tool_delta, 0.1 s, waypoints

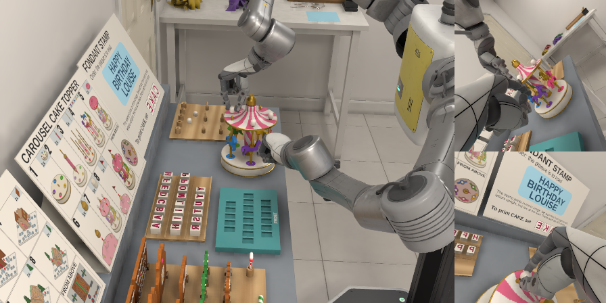R 35 674 1363, 0 100 0, -87 0 49, 2, tips 16 37 135, 17 63 137, 7 48 70, -11 46 62. L 127 759 1193, -28 89 35, 25 42 -87, 0, tips 27 -85 102, 31 -119 131, 5 -44 70, -10 -41 63. Base. Camera 1768, 2 51 86, 100 -3 0

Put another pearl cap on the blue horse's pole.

R499500516500500500498t501509497i501489497m500500500r500500502 L500500500t500500500i500500500m500500500r500501500 B499500500
